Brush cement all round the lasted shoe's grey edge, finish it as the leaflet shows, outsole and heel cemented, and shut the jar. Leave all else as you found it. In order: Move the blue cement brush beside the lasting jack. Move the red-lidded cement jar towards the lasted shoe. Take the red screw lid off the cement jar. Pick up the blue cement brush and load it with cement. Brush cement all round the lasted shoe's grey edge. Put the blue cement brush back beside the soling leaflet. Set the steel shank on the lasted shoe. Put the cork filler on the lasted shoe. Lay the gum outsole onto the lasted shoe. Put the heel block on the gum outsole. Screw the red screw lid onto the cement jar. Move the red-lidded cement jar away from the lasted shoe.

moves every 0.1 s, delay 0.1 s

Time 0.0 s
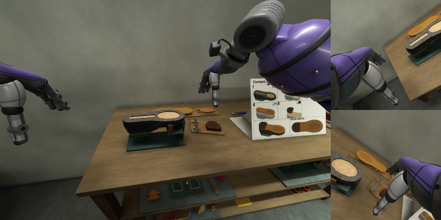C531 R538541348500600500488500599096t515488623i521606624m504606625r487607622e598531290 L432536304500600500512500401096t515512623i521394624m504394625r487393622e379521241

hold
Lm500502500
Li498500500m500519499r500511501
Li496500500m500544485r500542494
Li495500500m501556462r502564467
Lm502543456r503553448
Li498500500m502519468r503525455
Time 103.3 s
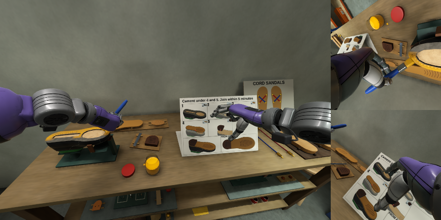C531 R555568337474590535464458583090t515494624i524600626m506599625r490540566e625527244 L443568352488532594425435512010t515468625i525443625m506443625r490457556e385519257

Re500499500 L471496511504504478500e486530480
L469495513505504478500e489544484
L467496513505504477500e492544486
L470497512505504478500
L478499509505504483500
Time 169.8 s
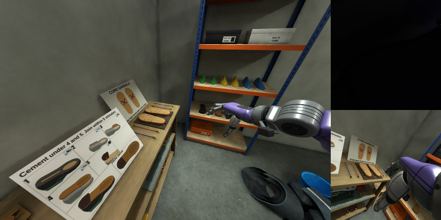C531 R554571345474590535463457583090t515494624i524600626m506599625r490540566e624538251 L352570287436577502424436502010t516467624i524443625m507443625r490456555e375546226

L492507511500500492500e501500514
L488511518500500487500e503501523
L486513521499500485500e504497531
L487512520499500486500e505495531
L490509514500500490500e504494524
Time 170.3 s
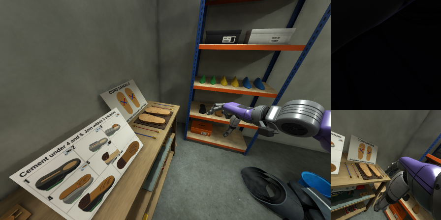C531 R554570345474590535463457583090t515494624i524600626m506599625r490540566e624538251 L348575294450586501414450503010t516467624i524443625m507443625r490456555e376546235

L495504507e502496513
L498501502500500499500e501498504
hold
hold
R500501500 L500501500
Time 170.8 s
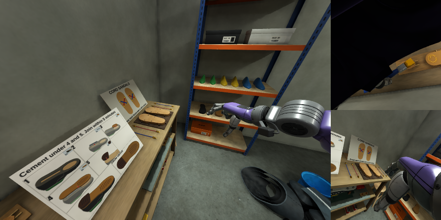C531 R554571345474590535463457583090t515494624i524600626m506599625r490540566e624538251 L346577297458591501409458503010t516467624i524443625m507443625r490456555e377544242

R500505500e500502501 L500505500e499504500
R500512500499500500500e500504502 L500511500e499511500
R500520500e500506503 L500519500499500500500e498517500
R500523501e500505502 L500523500e497519499
R500525500e500504503 L500524500e497521498
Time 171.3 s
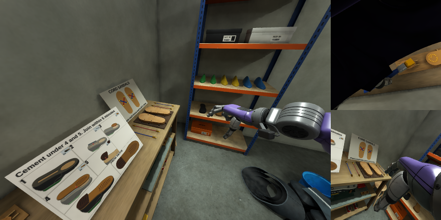C531 R554572343474590534464458583090t515494624i524600626m506599625r490540566e624537250 L346579296458591500409458503010t516467624i524443625m507443625r490456555e377545240

R500519500500500500500e500503502 L500519500e497520499
R500517500e499503502 L500517500e498519499
R500517500e499505502 L500517500e498519499
R500517500e499508501 L500518500e498519499
R500518500e499510501 L500518500e498520499
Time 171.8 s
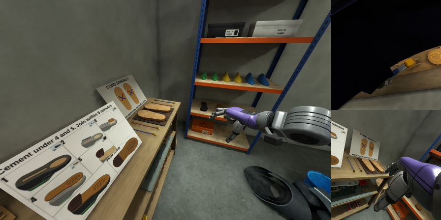C531 R555572339474591533463459583090t515494624i524600626m506599625r490540566e625528247 L346579291458591500409458503010t516467624i524443625m507443625r490456555e376544235

R500521500e499512501 L500520500e498522499
R500522500e499515501 L500522500e499523499
R500520500e499515500 L500521500e499522499
R500519500501500500500e499515500 L500520500e499521499
R500521500e499517500 L500521500e499523499
